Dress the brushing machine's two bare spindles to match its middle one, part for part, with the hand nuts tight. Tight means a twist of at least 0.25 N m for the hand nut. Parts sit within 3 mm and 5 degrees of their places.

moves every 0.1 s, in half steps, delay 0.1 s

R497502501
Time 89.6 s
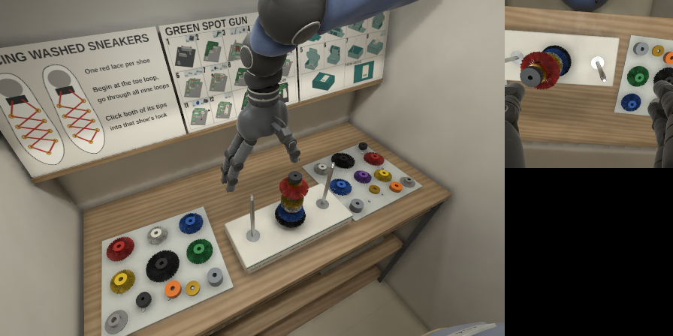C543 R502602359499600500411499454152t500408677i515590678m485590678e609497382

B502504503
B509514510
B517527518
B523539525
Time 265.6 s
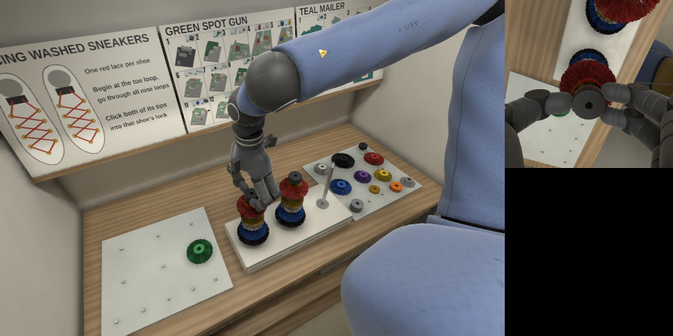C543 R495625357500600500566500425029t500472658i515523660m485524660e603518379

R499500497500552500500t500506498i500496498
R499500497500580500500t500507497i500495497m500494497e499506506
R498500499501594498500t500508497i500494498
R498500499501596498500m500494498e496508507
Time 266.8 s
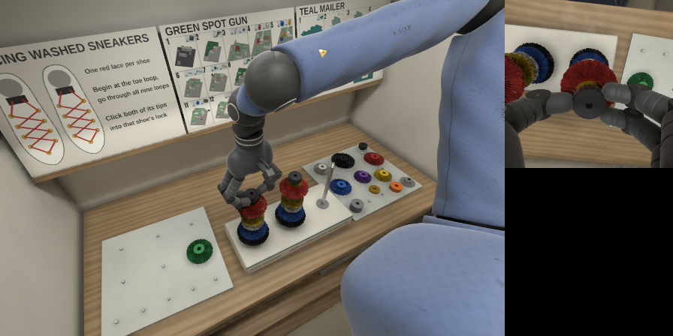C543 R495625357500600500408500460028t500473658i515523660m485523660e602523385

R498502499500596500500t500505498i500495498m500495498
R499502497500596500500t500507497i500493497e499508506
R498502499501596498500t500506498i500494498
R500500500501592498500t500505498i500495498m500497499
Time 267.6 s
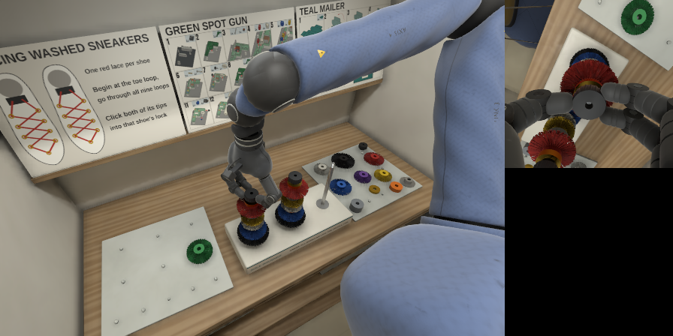C543 R495625357500600500421500562028t500472658i515522660m485523660e601526388

Rm500493498
R500498500t500503499i500498499m500497499
R500498500500498500500t500499500i500501500m500501500
R500498500500490500500t500498500i500502500m500502500
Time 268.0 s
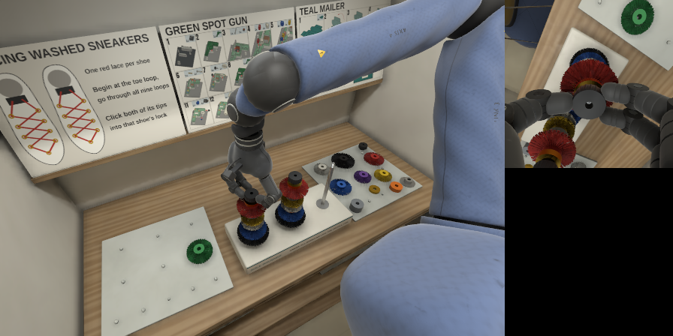C543 R495625357500600500421500561028t500472658i515522660m485523660e601526388

R500498500500476500500t500497500i500503500m500504500
R500498500500448500500t500496500i500504500m500505500e504494493
R499500497500422500500t500496500
R499500497498408499500e503490490
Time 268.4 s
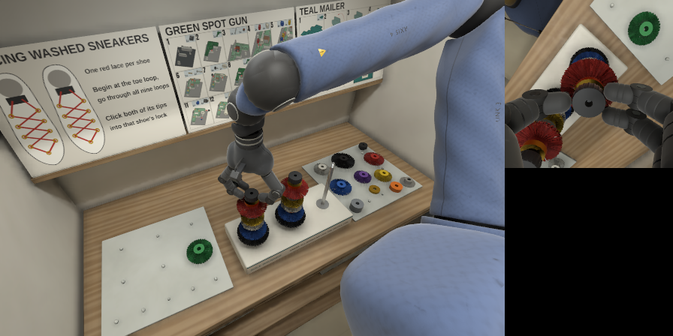C543 R495625357500600500407500536036t500468658i515526660m485527660e601526387

R498502499498406499500t500501500i500503500m500502500
R498500499499406502500e505490491
R501500498499406502500
R501500498500406500500e504490489
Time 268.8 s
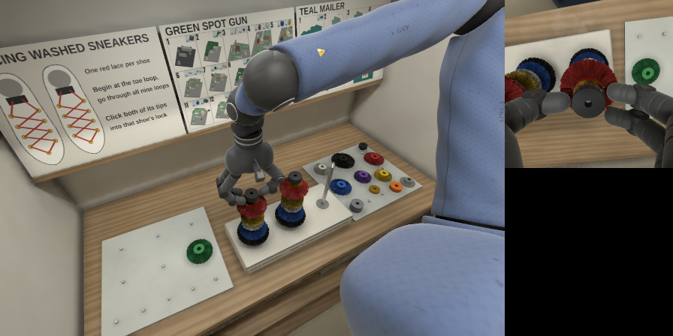C543 R495625357500600500406500467039t500468658i515529660m485529660e602524385

R500502500500406500500
R499500497500406500500e501490489
R499500497500406500500
R499500497500406500500e501490489
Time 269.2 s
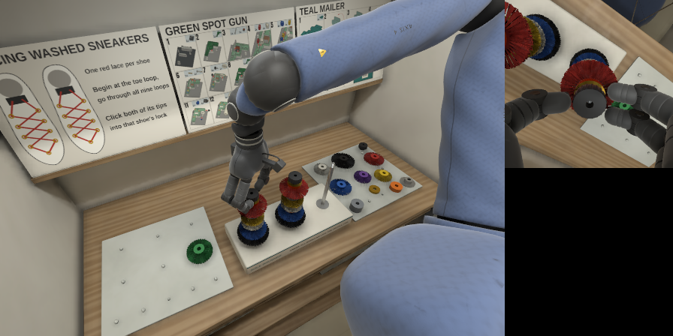C543 R495625357500600500450500413039t500469658i515530660m485530660e602522383

R500502500500406500500e504490489
R500500500500406500500
R498500499498406499500e503490490
R499500497497406501500
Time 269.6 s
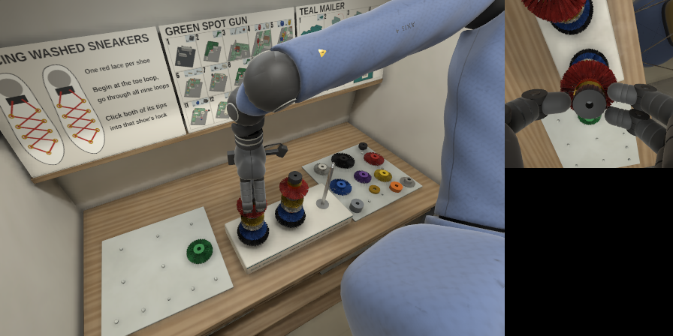C543 R495625357500600500519500402039t500469658i515530660m485530660e603520381

R501500498499410502500e504490489
R500502500502438501500
hold
R499502497500496500500
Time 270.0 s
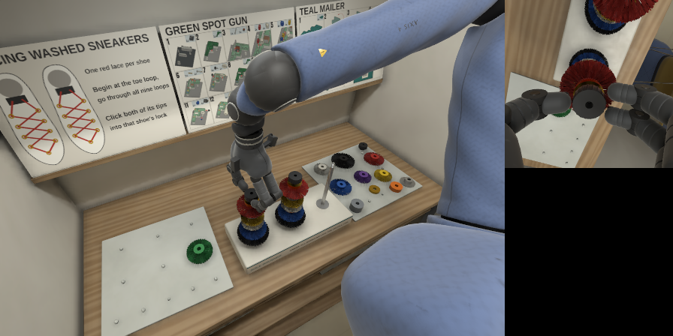C543 R495625357500600500567500426039t500469658i515530660m485530660e603518379

R501500498
hold
Rt500503500i500497500m500498500
Rt500506500i500495500m500495500
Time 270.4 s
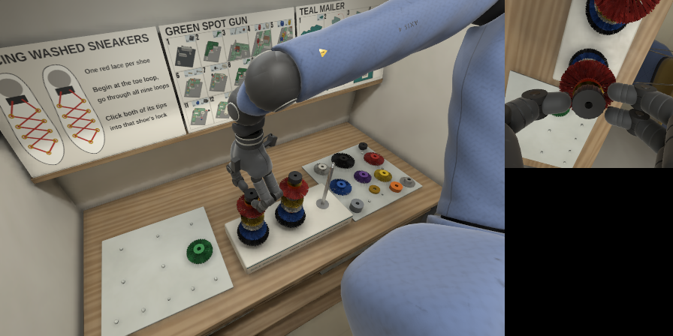C543 R495625357500600500567500426039t500469658i515530660m485530660e603518379

R500502500i500495500
Rt500499500i500495500m500495500
Rt500498500i500495500m500495500
Ri500495500m500501500
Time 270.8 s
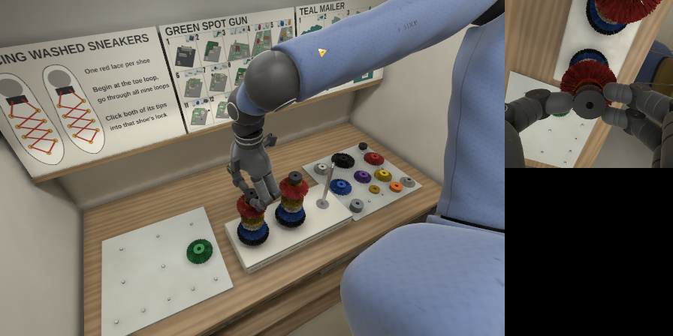C543 R495625357500600500567500426031t500471659i515524660m485525660e603518379

Ri500499500m500499500
Rt500504499i500498499m500498499
Rt500508497i500496497m500494498
Rt500507498i500496498m500495498
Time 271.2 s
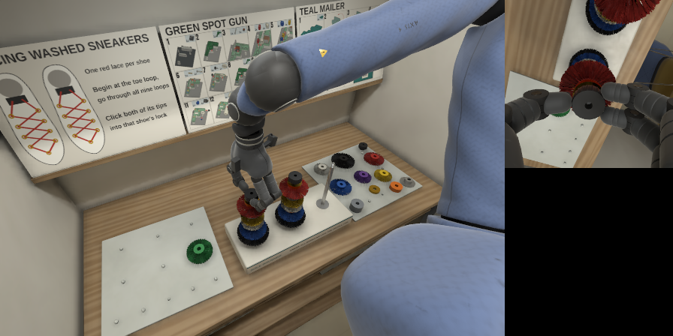C543 R495625357500600500567500426030t500471659i515522660m485524660e603518379

Rt500506498i500495498m500495498
hold
Rt500507498i500494498m500493498
Rt500508497
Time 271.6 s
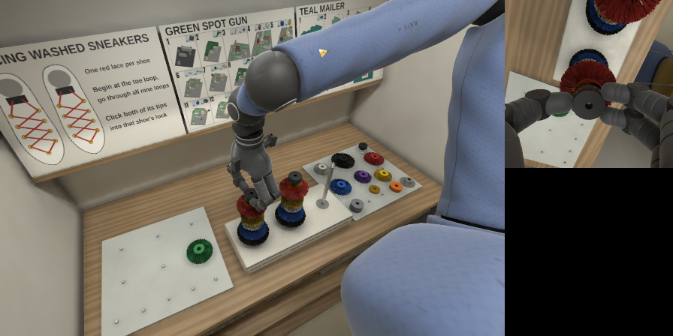C543 R495625357500600500567500426029t500472658i515522660m485524660e603518379

hold
hold
hold
R500502500500508500500
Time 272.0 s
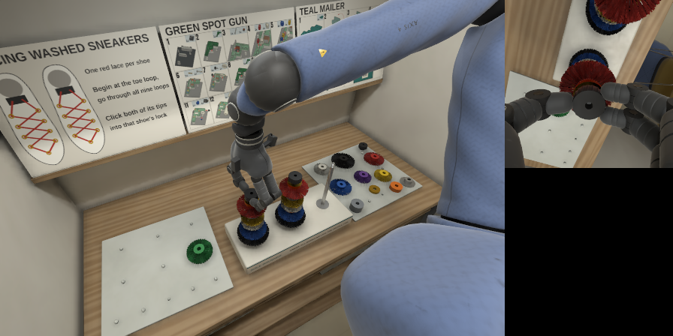C543 R495625357500600500567500426028t500472659i515522660m485524660e603518379

R500502500500520500500
R498502499500546500500t500508497i500493497e499504502
R498502499500576500500t500509496m500491496
R497500498502578501500t500510496i500492497m500490496
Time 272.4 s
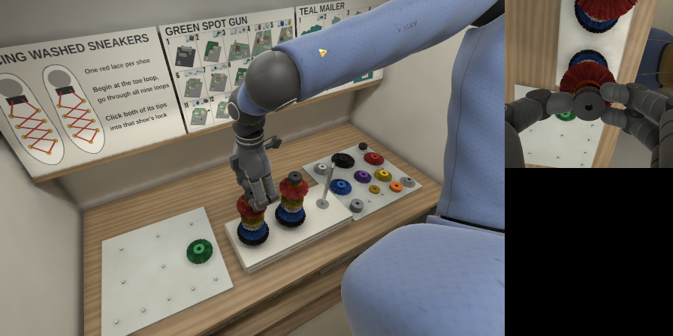C543 R495625358500600500547500412028t500473658i515521660m485525661e603519380

R495500497502558501500i500493497e495502504
R492500498501542498500t500509496i500495497m500488495
R490500497501534498500i500495497m500489496
R497500498500492500500
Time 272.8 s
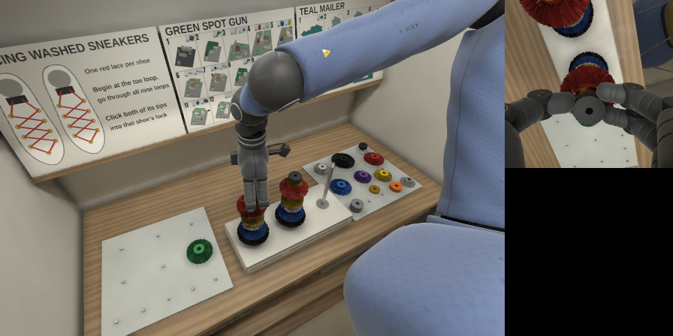C543 R496625357501600500509500400025t500474658i515517659m485526661e604520381

hold
R494500499500492500500
hold
hold
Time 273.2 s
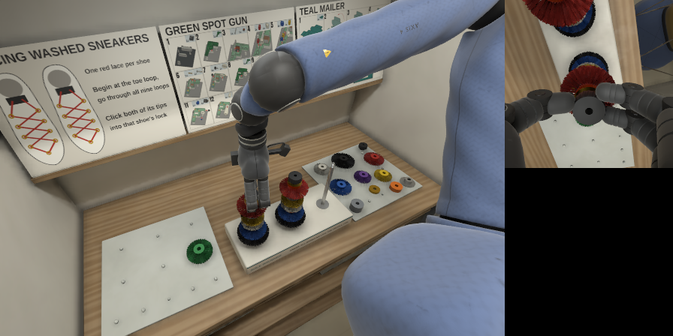C543 R496625358500600500515500401025t500474658i515516658m485526661e604521382

R495500497500508500500t500510495i500496498m500488495
R495500497500516500500t500512494i500495497m500486494e498496496
R494500499500518500500t500514494i500493497m500484494
R494500499500520500500
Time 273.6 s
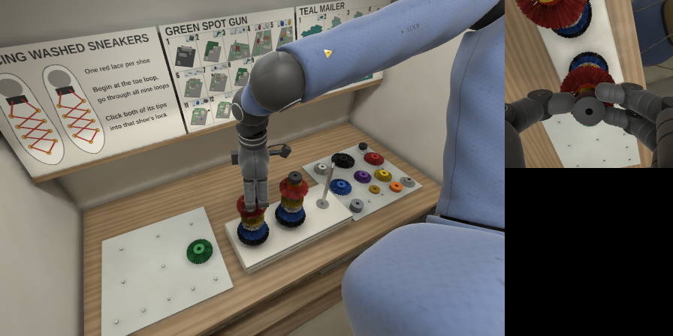C543 R497625357500600500508500400024t500474658i515516658m485526661e605521382

R492500498500520500500
R492500498500520500500
R491500500501514498500
hold
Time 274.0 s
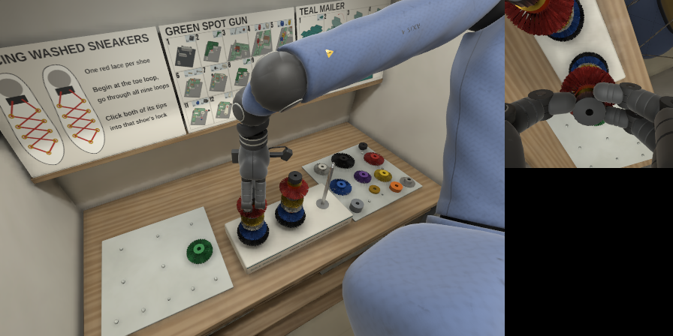C543 R497625357499600500495500400023t500475658i515514658m485526661e605521382

R491500500
hold
Rt500510495i500497498m500486495
R491498500t500503499i500499500m500495499
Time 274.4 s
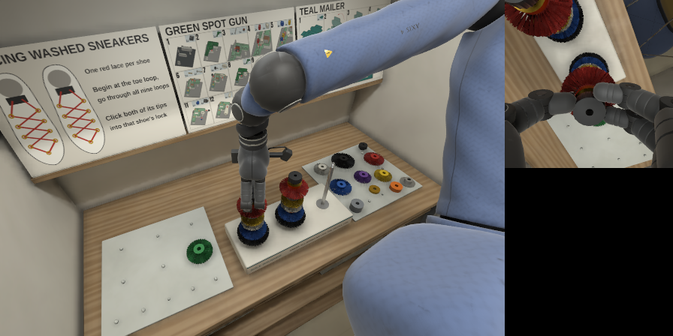C543 R497625357500600500494500400023t500475658i515514658m485527661e604521382

Rt500499500i500501500m500501500
R491498500t500498500i500502500m500502500
R491498500500502500500t500497500i500504500m500502500
Rt500496500i500505500m500503500
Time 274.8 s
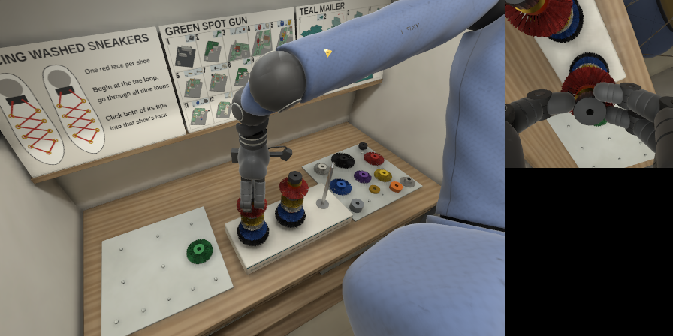C543 R497625357500600500494500400027t500473659i515515659m485529662e604521382

Rt500491500i500517500m500508500
Rt500494500i500521500m500508500
Ri500521500m500503498
Ri500508501m500498498
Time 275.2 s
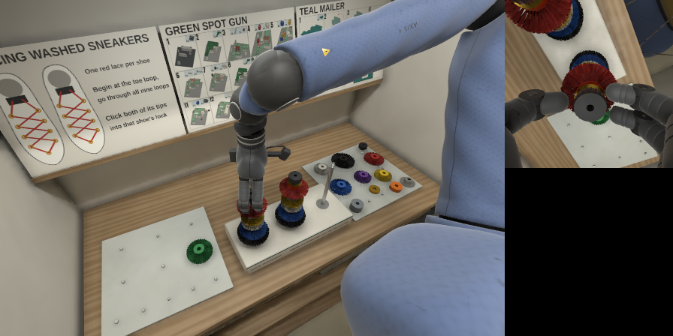C543 R496625357500600500493500400046t500466658i515531659m485536662e604521382

R501500498i500499501m500496499
R501498498t500501500
hold
hold
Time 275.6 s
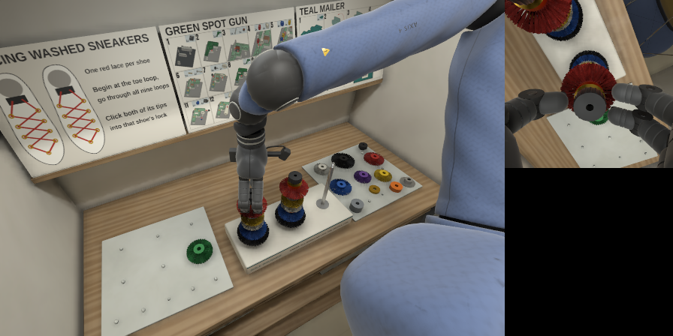C543 R496624357500600500493500400045t500466658i515534660m485533660e604521382

hold
hold
hold
R503500499
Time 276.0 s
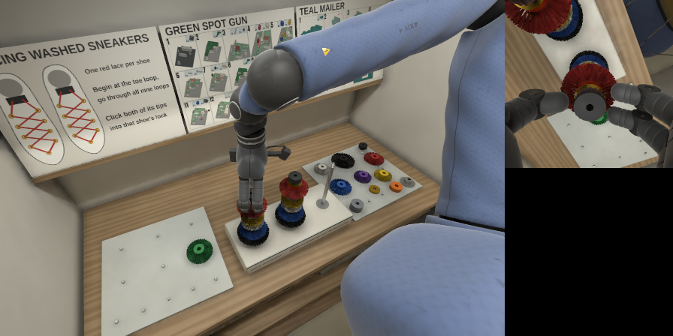C543 R496624357500600500493500400044t500466658i515533660m485533660e604521382

hold
hold
hold
R499486497
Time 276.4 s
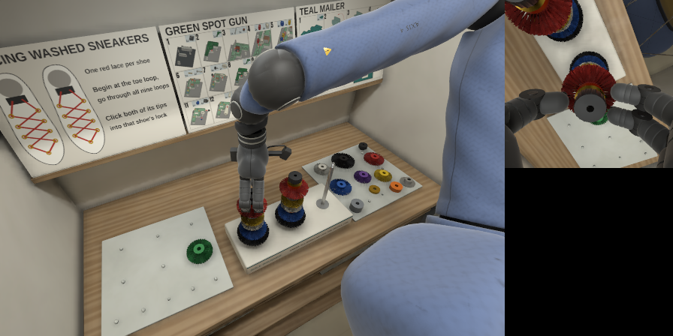C543 R496624357500600500493500400044t500466658i515533660m485533660e604521382

R499468497
R498452499e510478474
R500448500e511476469
R501452498e508480474
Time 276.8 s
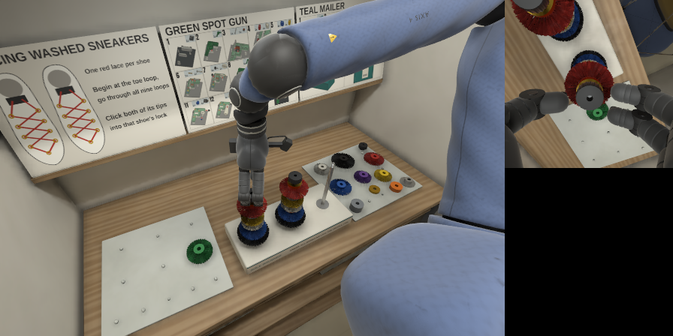C543 R496617357500600500493500400044t500466658i515533660m485533660e606518379

R498462499e505484480
R498480499
hold
hold
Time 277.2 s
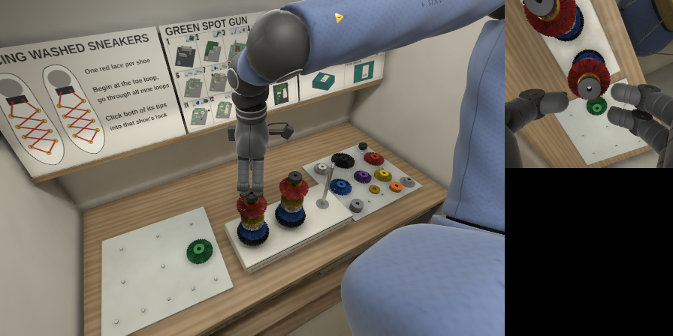C543 R496610357500600500493500400044t500466658i515533660m485533660e607515375

hold
B500500497
B499502489
B499504478
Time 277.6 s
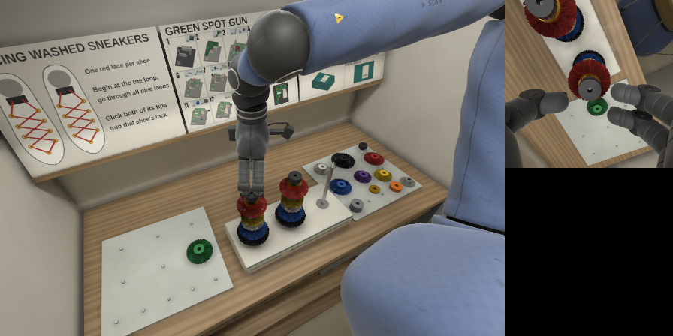C543 R497610358500600500492500400044t500466658i515533660m485533660e608515374

B499506467
B498507456
B498509446
B498511438
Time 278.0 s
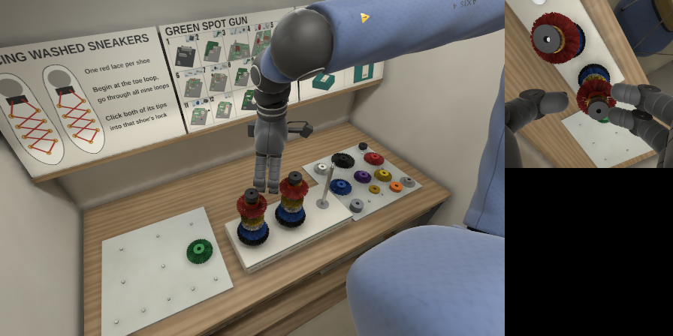C543 R509610360500600500481500402044t500466658i515533660m485533660e619515366

B498512431
B497512426
B497513423
B497514421
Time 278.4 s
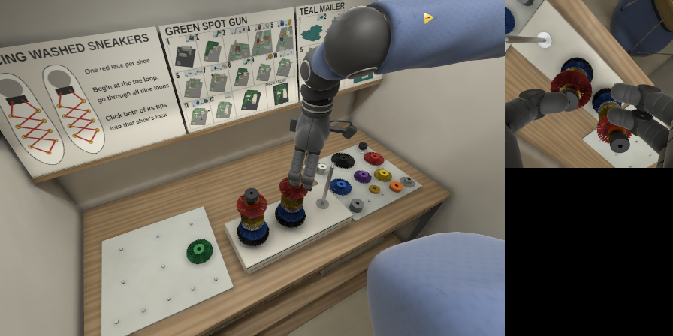C543 R532610362500600500461500408044t500466658i515533660m485533660e639515346

B497513422
B497513425
B497512429
B497511435
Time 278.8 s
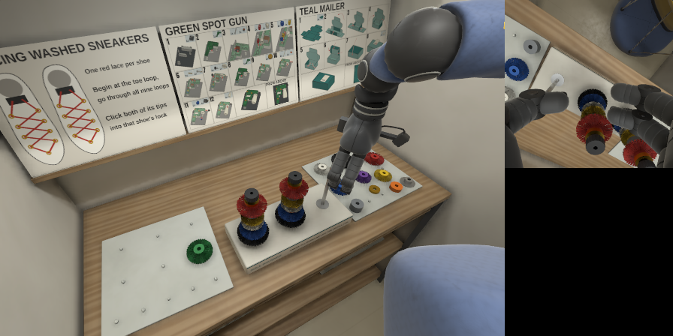C543 R556610358500600500441500419044t500466658i515533660m485533660e657515318

B498510442
B498508451
B498506462
B499505473
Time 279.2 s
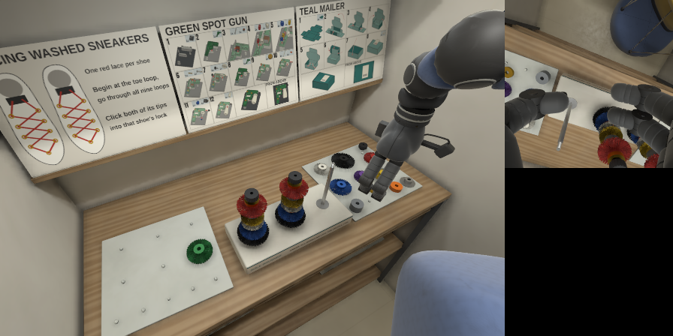C543 R573610352500600500429500430044t500466658i515533660m485533660e666515294

B499503485
hold
hold
hold
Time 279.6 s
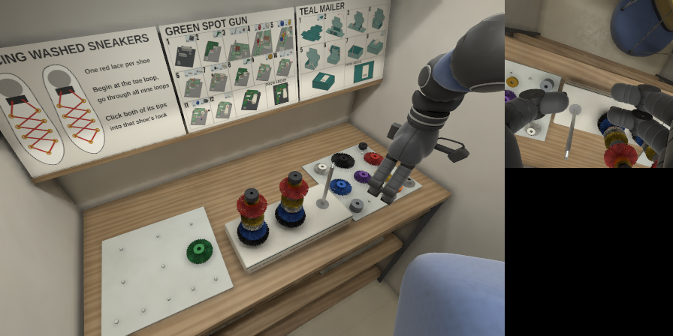C543 R576610350500600500426500433044t500466658i515533660m485533660e668515286

R511502518t500505500i500495500m500495500
R527502534500498500500
R544508552500492500500i500495500m500495500
R555512565500486500500i500499500m500499500e510512506
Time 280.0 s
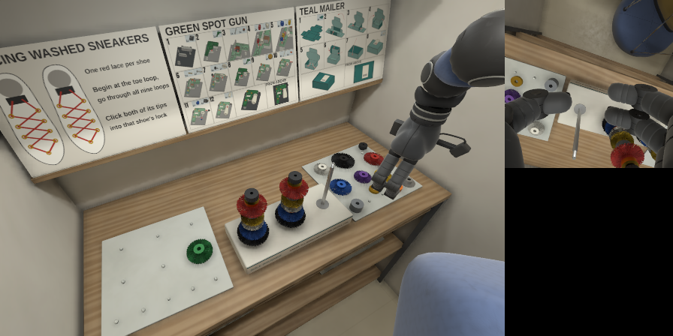C543 R580610355500600500427500432036t500470658i515529660m485529660e668516287

R560522573500482500500t500504498i500497499m500497498e510512510
R560528573501478498500t500499500i500499500m500499500e509514517
R560538573501474498500t500502499i500496499m500496499e511518522
R558546572503474499500t500499501i500500501m500501501e511522525
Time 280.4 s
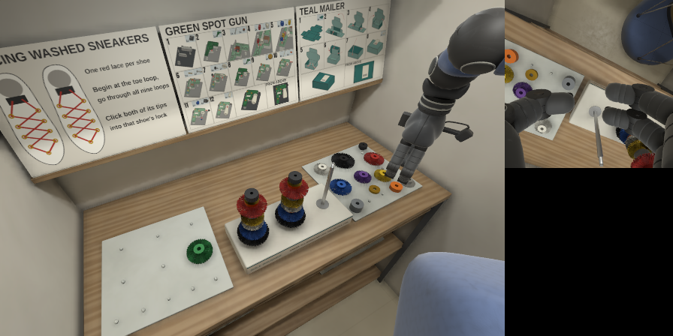C543 R593615371499600499438499422032t500472658i515527659m485527659e670518291

R556552568503474499500
R555558565504474498500t500499501
R552562562504474498500m500501500
R551564561501474498500
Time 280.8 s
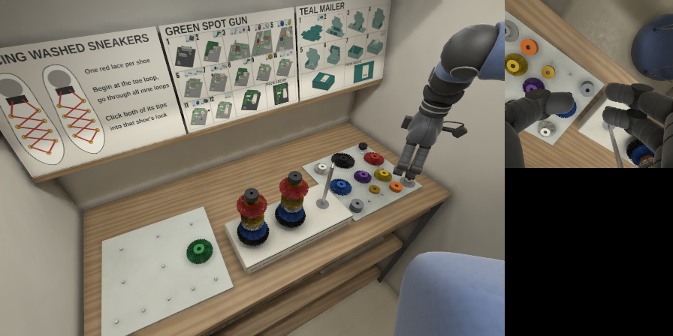C543 R605626385500600499454499411033t500472658i515527660m485527660e671524298

R550568558501474498500e510528531
R548570557503474499500e508528530
R546570556503474499500e514536533
R546572556503474499500e529560542
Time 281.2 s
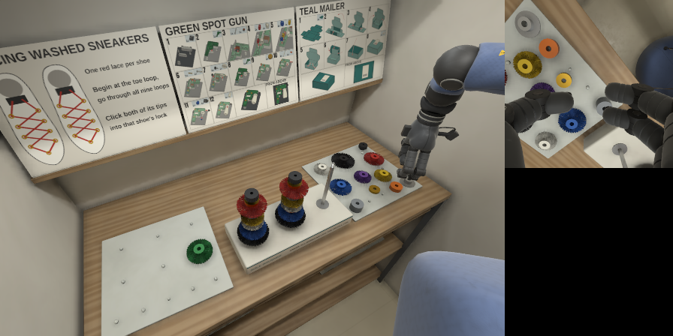C543 R616641398500600499473499404033t500472659i515527660m485527660e672530306

R546572556503474499500e529562542
R549572555503474499500e515548538
R547566559503474499500e515552538
R549564560503476499500e519564540
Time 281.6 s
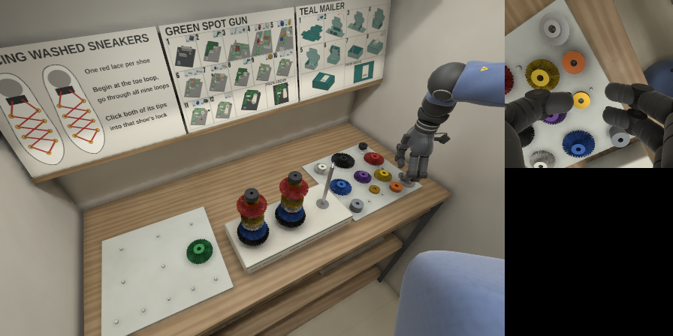C543 R627656411500600499492499400033t500472659i515527660m485527660e675541316

R551558561503482499500e512554536
R550546558501490498500
R541530549501494498500
R529520537503498499500e506530517
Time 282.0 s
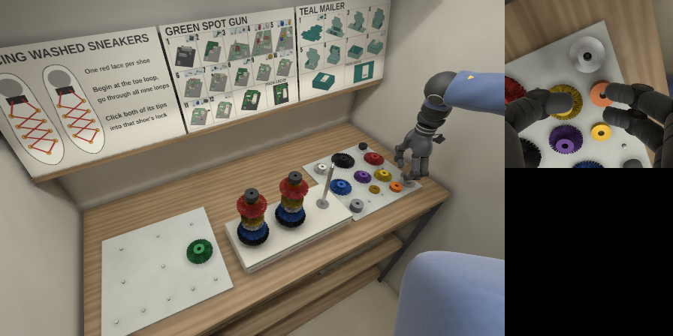C543 R638667424500600499503499400033t500472659i515527660m485527660e676551325

R514508520e512522507
R504502505
hold
hold
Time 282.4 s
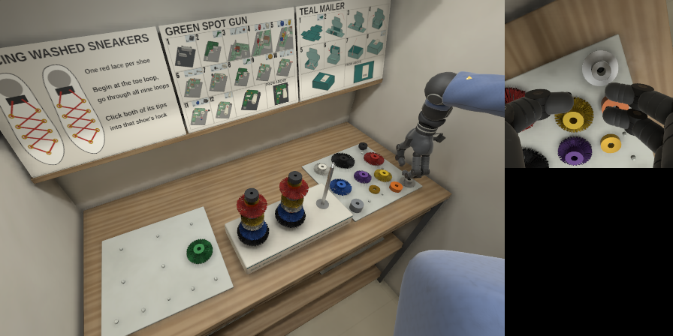C543 R641669427500600500504500400033t500472659i515527660m485527660e676555328

hold
hold
hold
hold
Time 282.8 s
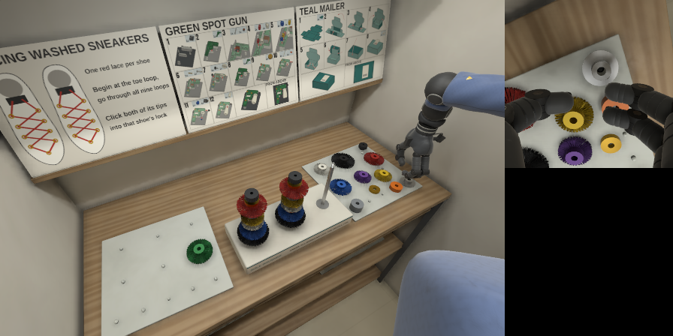C543 R641669427500600500504500400033t500472659i515527660m485527660e677555327

hold
R506496494500514500500
R515492490500528500500
R518488489500534500500
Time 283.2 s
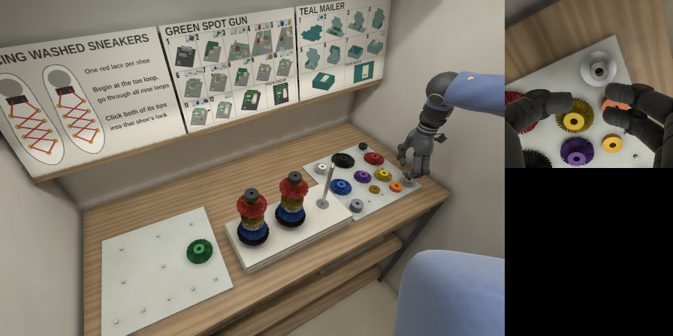C543 R642668427500600500497500400033t500472659i515527660m485527660e677555327

R515488490500534500500
R516500488501524498500
R519512488499512497500
R512510491498504499500
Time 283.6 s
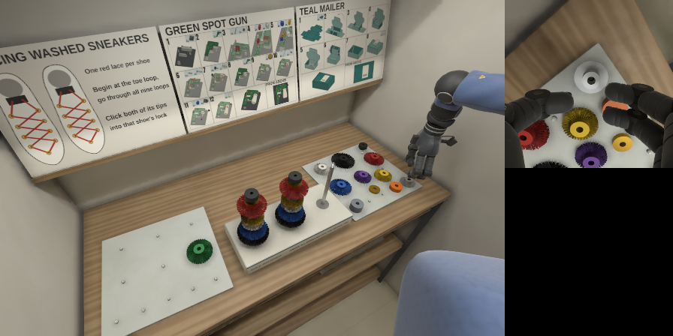C543 R646667425500600500476500403033t500472659i515527660m485527660e681557324

hold
R498500499500500500500
hold
hold
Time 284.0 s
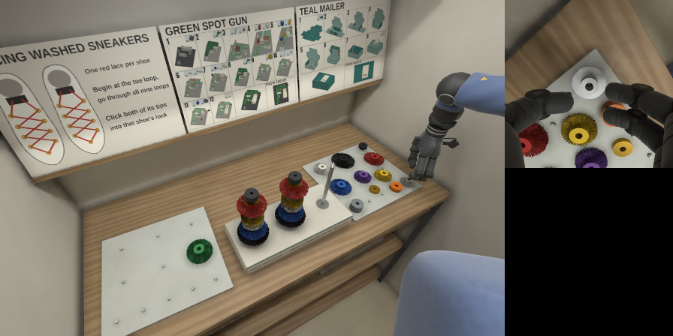C543 R647668424500600500475500403033t500472659i515527660m485527660e682557323

hold
R498520499
R498542499
R500550500
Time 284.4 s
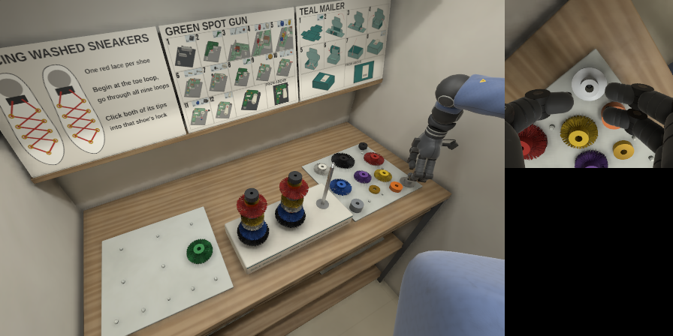C543 R648671424500600500475500403033t500472659i515527660m485527660e683558324

R500542500e508518502
R499532497
R497522498
hold
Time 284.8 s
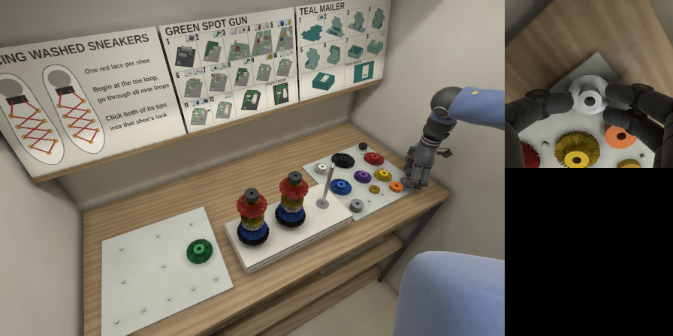C543 R648680424500600500475500403033t500472659i515527660m485527660e684563326

hold
hold
hold
Rt500505500i500496500m500496500
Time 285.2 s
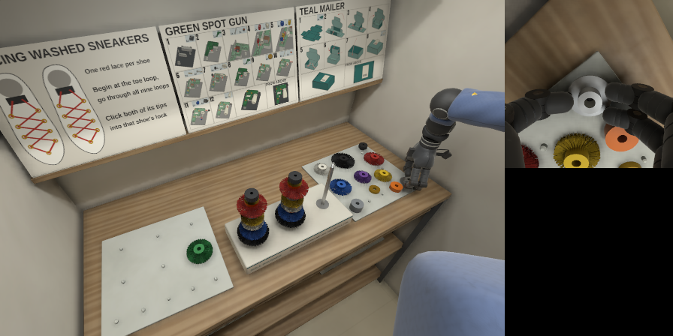C543 R648681424500600500475500403033t500472659i515527660m485527660e684563326

Ri500495500m500495500
Rt500505500i500495500
Rt500503500i500495500m500495500
Rt500499500i500495500m500495500
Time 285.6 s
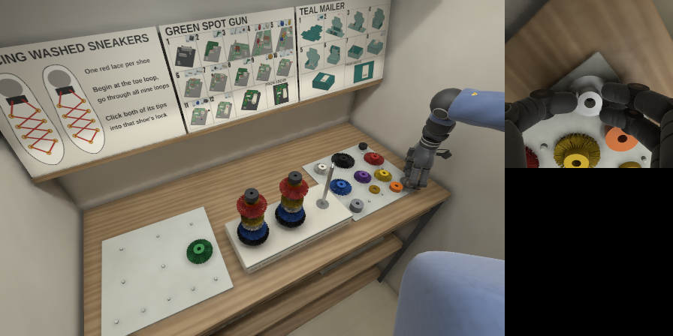C543 R648680424500600500475500403024t500476659i515522660m485523660e684563326

R498500499t500497500i500495500m500495500
Ri500495500m500495500
Rt500501500i500499500m500499500
Rt500504499i500499499m500499499
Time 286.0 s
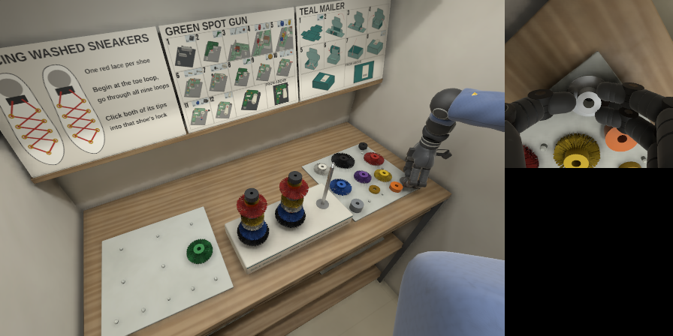C543 R648681424500600500475500403021t500474659i515517660m485518660e684563326

Rt500505498i500499498
Rm500499499
Rt500504499i500496499m500496499
Rt500504499i500496499
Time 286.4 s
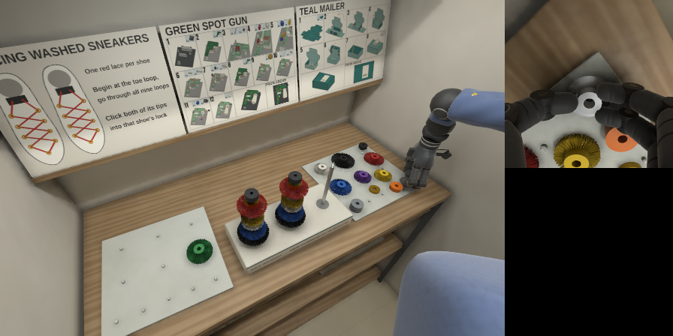C543 R648681424500600500475500403019t500477658i515517659m485518660e684563326

hold
Rt500505498m500496498
R498496499
R497482498
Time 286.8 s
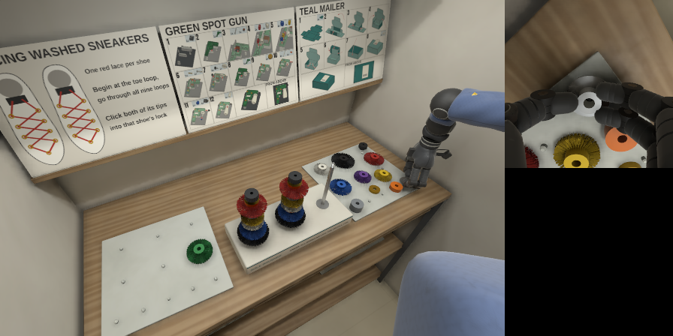C543 R648681424500600500475500403018t500477659i515516660m485518660e684563326

R490464497
R477440492
R461426487500498500500t500505498i500496499m500495498
R446420481500490500500i500495498e482452483
